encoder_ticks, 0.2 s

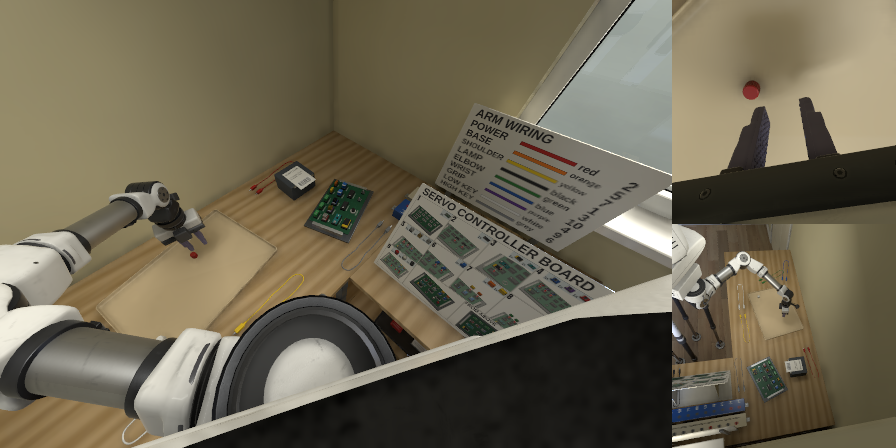R joints -74 101 116 88 77 65 -29, 700 315 70, 0 -1 -100, 35 -94 0, 30. Torso joints 687. Base. Head -15 55. Camera 240 -18 688, 56 -15 -82, -26 -97 0
1207,3192,3365,3052,2925,2789,1717,30,687,0,0,2048,1877,2673

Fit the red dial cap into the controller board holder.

1201,3177,3369,3000,2921,2795,1770,30,687,0,0,2048,1877,2672
